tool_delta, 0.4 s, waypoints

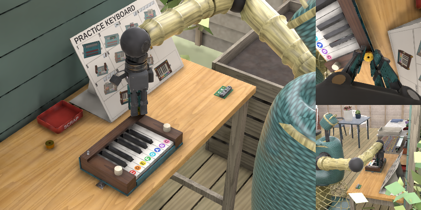R -62 962 1247, 0 100 0, -25 0 97, 23. Camera 1049, 0 61 79, 100 0 0

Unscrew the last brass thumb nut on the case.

R500500499500500501515
